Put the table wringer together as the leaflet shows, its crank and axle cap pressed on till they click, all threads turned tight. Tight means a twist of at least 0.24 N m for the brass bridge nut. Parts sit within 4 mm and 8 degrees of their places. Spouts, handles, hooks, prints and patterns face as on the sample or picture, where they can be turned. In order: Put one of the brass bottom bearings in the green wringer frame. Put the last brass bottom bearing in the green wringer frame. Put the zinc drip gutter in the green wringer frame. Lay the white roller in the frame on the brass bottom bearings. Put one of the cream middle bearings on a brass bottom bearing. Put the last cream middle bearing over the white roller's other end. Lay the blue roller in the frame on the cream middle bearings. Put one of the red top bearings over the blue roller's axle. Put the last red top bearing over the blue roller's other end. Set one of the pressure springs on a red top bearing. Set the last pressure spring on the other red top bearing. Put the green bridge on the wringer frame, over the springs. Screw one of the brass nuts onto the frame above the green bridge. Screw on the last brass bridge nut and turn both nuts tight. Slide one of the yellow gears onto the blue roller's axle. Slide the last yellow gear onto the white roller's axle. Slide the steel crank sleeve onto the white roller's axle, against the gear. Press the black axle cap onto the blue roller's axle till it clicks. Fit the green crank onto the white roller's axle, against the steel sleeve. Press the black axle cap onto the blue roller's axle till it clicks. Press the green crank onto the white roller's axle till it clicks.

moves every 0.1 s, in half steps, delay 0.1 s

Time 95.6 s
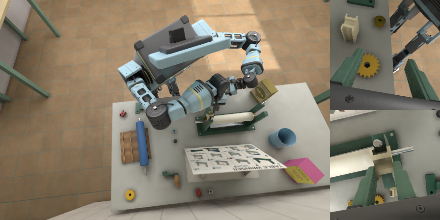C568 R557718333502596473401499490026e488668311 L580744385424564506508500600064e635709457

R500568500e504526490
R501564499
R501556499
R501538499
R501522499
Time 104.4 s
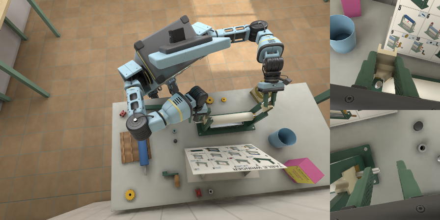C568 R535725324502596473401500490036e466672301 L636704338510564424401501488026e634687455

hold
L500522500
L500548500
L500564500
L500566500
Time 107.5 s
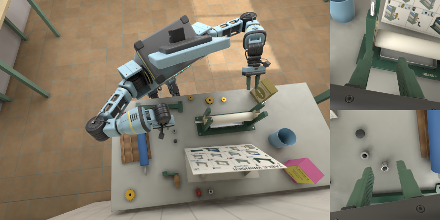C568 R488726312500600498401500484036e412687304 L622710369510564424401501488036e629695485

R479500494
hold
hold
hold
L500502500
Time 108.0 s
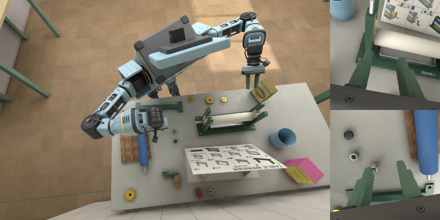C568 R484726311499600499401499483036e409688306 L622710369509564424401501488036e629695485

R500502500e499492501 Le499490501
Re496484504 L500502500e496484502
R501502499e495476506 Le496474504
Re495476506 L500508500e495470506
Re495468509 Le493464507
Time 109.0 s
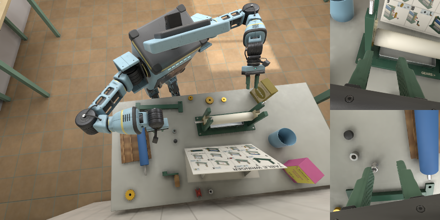C568 R484726311499600500401499483036e407675309 L622710369510564424401501488036e626681487

Re499472510 L499498501e493470502
R500498500499502499500 L500496500e496480502
L500504500e499492499
R500502500500500500500
hold
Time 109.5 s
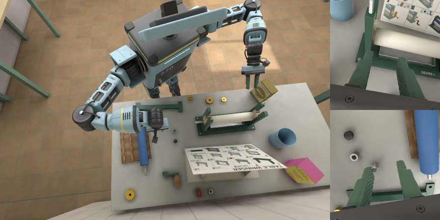C568 R484726311499600500401499484036e407671311 L622711369510564424401501488036e625676488

hold
hold
hold
B502503500
B505508500
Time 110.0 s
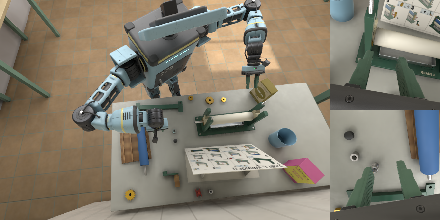C568 R484726311500600500401500483036e407671311 L622710369510564424401501488036e626676488

B508514500
B510520500
R504498501 B513525500
B515529500
B517532500
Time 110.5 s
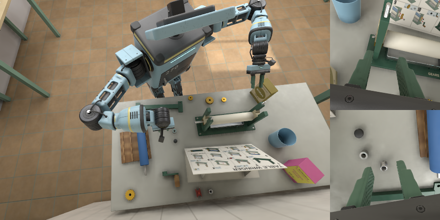C568 R495726312500600500401500483036e420671313 L633710371510564424401501488036e638676490

B519534500
B520535500
B519535500
B519535500
B518534500
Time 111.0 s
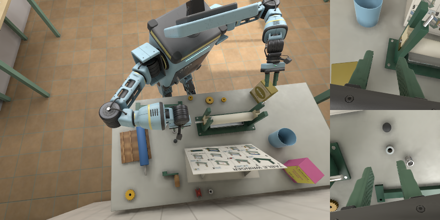C568 R516726315499600500401499483036e442671315 L655710373510564424401501488036e660676492

B517532500
B516529500
B514525500
B511521500
B508516500
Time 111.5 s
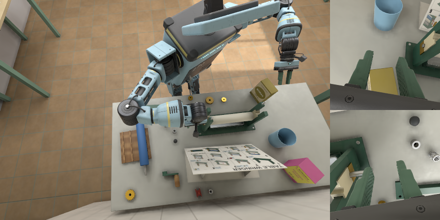C568 R535726317499600500401499483036e458671318 L673710376510564424401501488036e677676495

B506510500
hold
hold
hold
hold
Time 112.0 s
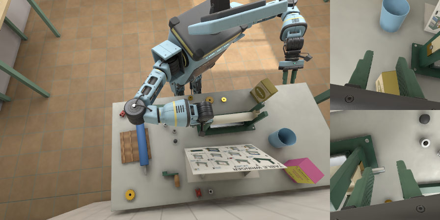C568 R538726318500600500401500483036e461671318 L677710376510564424401501488036e680676495

hold
hold
R500500500
hold
hold
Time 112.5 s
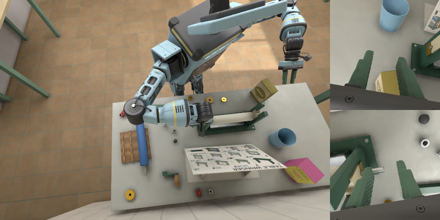C568 R538726318500600500401500483036e461671318 L677710376510564424401501488036e680676495

hold
R471504492500500500540
R439508483500500500540
R415508480500500500534
R403506477
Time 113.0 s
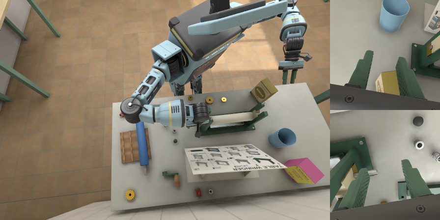C568 R530727316500600500401500483065e451675324 L677710376510564424401501488036e680676495

R400504477
R399504476
R400502475
R400502475
R400502475e451528567
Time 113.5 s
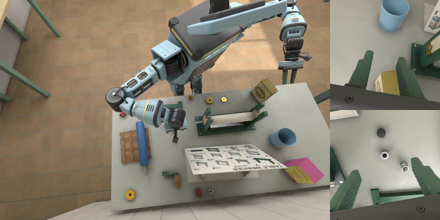C568 R502728310500600500401500483077e431683344 L677710376510564424401501488036e680676495

R399502476e459534563
R400506477e466528562
R402512476e473518555
R403522475e479514549
R407526476500500500500e483512544
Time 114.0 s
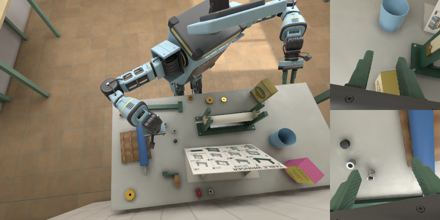C568 R475730303500600500401500483077e423689360 L677710377510564424401501488036e679675495

R412534480e486514541
R424534481e491514530
R452538487e495504517
R481536493e496500510
R499522499
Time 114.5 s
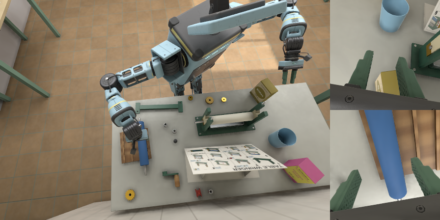C568 R456739299500600500401500483077e421692367 L677710377510564424401501488036e680676495

hold
R500500500
hold
R500502500
R499520501
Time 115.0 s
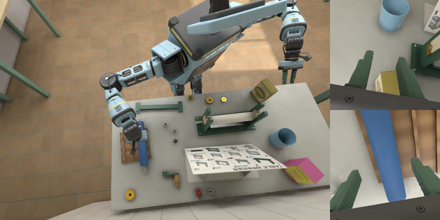C568 R456741299499600500401499483077e421692367 L677710376510564424401501488036e680676495

R499542501
R499556501
R500558500e500508503
R500560500e503510497
R500560500499498499500e501506499
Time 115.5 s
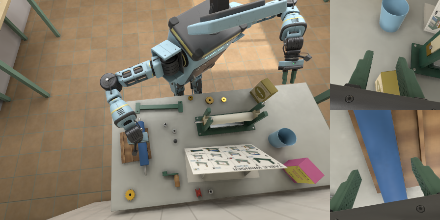C568 R456756299499600500401499483077e421692367 L677710376510564424401501488036e680677495

R500554500
R500544500
R500530500499500501500
R500518500
hold
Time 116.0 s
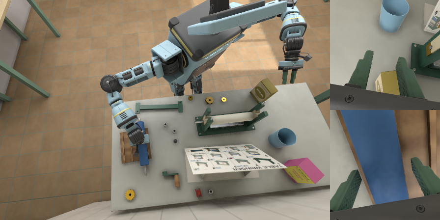C568 R456766299499600499402499482077e421692366 L677710376510564424401501488036e680677495

R500502500
R500500500500500500460
R500500500500500500460
R500500500500500500460
R500500500500500500460
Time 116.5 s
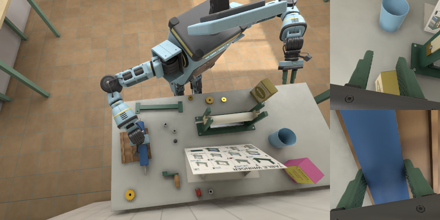C568 R456766299499600499402499482055e421692366 L677710376510564424401501488036e680677495

R500500500500500500490
R500500500500500500490
R500500500500500500490
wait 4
R501476501503506497500
R507452507504516496500e496506513
R530430523507534490500e496508516
R552418541511548486500e495510520
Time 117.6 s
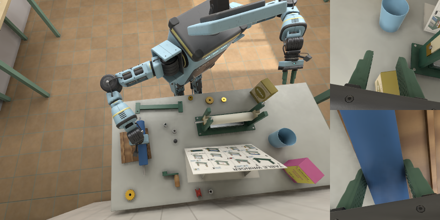C568 R457760301502600501400502491055e421693368 L677710376510564424401501488036e680676495

R567418552514554485500e498510514
R570422555515554487500e498506511
R571426556517552491500e501502499
R571428556517550494500e503498491
R575430554516548498500e504492481
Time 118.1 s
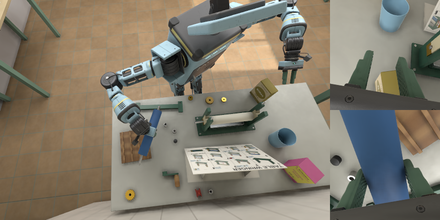C568 R475739314516598509410511542055e420694370 L677710376510564424401501488036e680676495

R579434553516548498500e508490471
R583438548516546501500e513486457
R588440544513544504500e520476441
R592446543513542507500e526474426
R595444540510544507500
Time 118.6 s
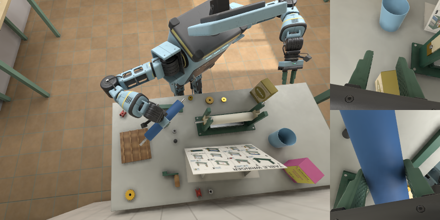C568 R497723327519597514437501577055e424690357 L677710376510564424401501488036e680677495

R594452537509542511500
R599458535507540513500
R601456532503540514500
R603462528500540514500
R604466524496540516500
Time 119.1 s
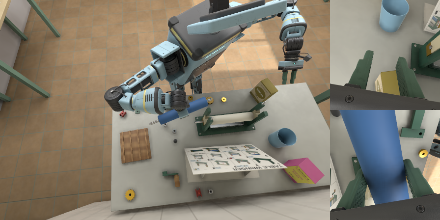C568 R523712336513598513473491596055e444674330 L677710376510564424401501488036e680676495

R605470520493540516500
R607472515489540514500e638426438
R606476512488536513500e642428458
R606482510490520510500e635442473
R609486507494504503500
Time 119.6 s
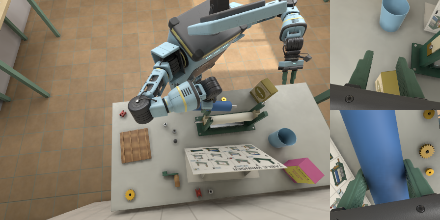C568 R551705340501600502509498600055e481655314 L677710376510564424401501488036e680676495

R610496502499494499500
R610500497501490499500
R610504491500486500500
R608508484499482499500
R600514482499482499500e585506512
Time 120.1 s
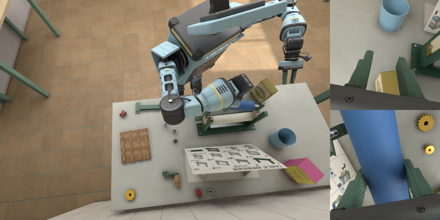C568 R581706339499600501501499600055e511653314 L677710376510564424401501488036e680676495

R584520481499482499500e571510512
R548526484499486499500e540516504
R515530490499492499500e511518497
R500524494e498512496
R498516496500498500500e497508497
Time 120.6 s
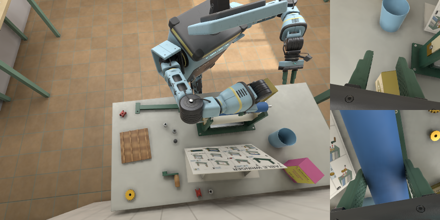C568 R595713335499600499490501599055e521657314 L677710376510564424401501488036e680676495

R499506499e499504499
R500500500e499500499
Re500498500
hold
hold
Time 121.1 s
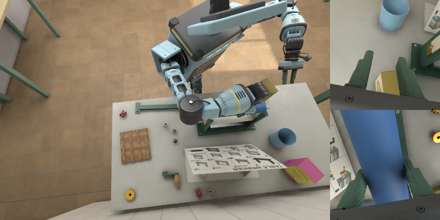C568 R595715335499600500489500599055e521658314 L677710376510564424401501488036e680676495

hold
R497510500
R493522499
R491536497500498503500
R496542499
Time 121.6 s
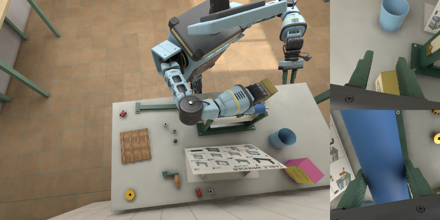C568 R594718335499600500489500599055e521660313 L677710376510564424401501488036e680676495

R499536501500500503500
R499526501
R499516501
R500512500
R504506501
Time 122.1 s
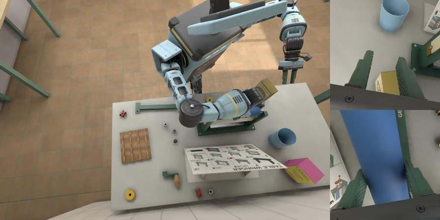C568 R594727335497600500488500599055e522664313 L677710376510564424401501488036e680676495

R509500503
R507502501
R503508500
R499522499500500497500
R497528500501500496500
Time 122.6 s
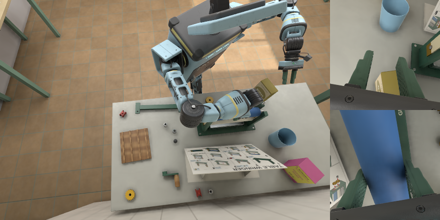C568 R595730335497600499488500599055e523666313 L677710376510564424401501488036e680676495

R497522500501500496500
R497508500
hold
R500498500
hold
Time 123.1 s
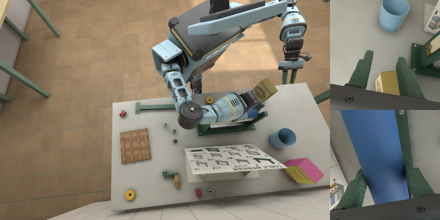C568 R594735335500600500488500599055e522668312 L677710376510564424401501488036e680676495

hold
R500500500499500499510
hold
R499500501
hold
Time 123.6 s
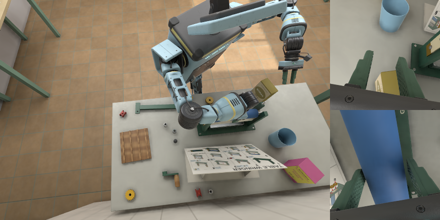C568 R594735335500600499488501599065e522668312 L677710377510564424401501488036e680676495

R500496500e499492501
R500474500e497480503
R499448501504502501500e494472503
R489432506519508509500
R476428511533516517500
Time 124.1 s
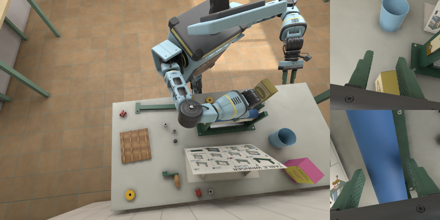C568 R593725335497600505491494599065e521664312 L677710377510564424401501488036e680677495

R455440515545524523500
R437454517550528525470
R427460519550530528500
R428462520549530530500
R433464519548532531500
